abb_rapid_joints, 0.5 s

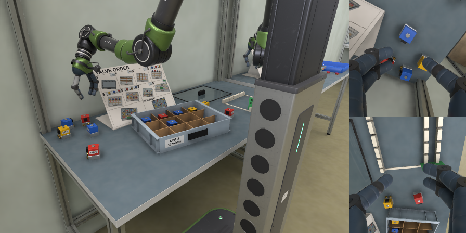R joints 65 -7 121 36 -94 124, 287 -512 247, 0 0 -100, -100 0 0, 44, tips 0 -31 146, 12 30 147, -12 30 147. L joints 8 22 78 -40 -105 -86, 570 361 198, 0 0 -100, -35 93 0, 42, tips 0 30 145, 12 -29 146, -12 -29 147. Torso joints 816. Base. Camera -367 733 512, 66 -63 -41, -69 -73 1
T_ROB_R: MoveAbsJ [65.2,-6.6,121.4,35.7,-94.3,124.3], vmax, fine, tool0;
T_ROB_R: g_MoveTo 43.5;
T_ROB_R: Set_thumb [0.0,-30.7,145.7];
T_ROB_R: Set_index [11.5,29.6,146.8];
T_ROB_R: Set_middle [-11.5,30.1,146.9];
T_ROB_L: MoveAbsJ [8.2,21.7,77.7,-40.5,-105.2,-86.3], vmax, fine, tool0;
T_ROB_L: g_MoveTo 42.3;
T_ROB_L: Set_thumb [0.0,30.2,145.1];
T_ROB_L: Set_index [11.5,-29.0,146.5];
T_ROB_L: Set_middle [-11.5,-29.4,146.8];
Set_torso [816.2];
Set_base [0.0,0.0,0.0];

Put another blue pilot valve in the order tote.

T_ROB_R: MoveAbsJ [65.1,-6.9,120.8,35.7,-93.6,123.8], vmax, fine, tool0;
T_ROB_R: g_MoveTo 43.2;
T_ROB_R: Set_thumb [0.0,-30.2,145.7];
T_ROB_R: Set_index [11.5,29.8,146.8];
T_ROB_R: Set_middle [-11.5,29.4,147.2];
T_ROB_L: MoveAbsJ [8.1,21.7,76.8,-40.4,-104.5,-85.7], vmax, fine, tool0;
T_ROB_L: g_MoveTo 42.5;
T_ROB_L: Set_thumb [0.0,30.3,145.1];
T_ROB_L: Set_index [11.5,-28.8,146.5];
T_ROB_L: Set_middle [-11.5,-29.7,146.8];
Set_torso [789.4];
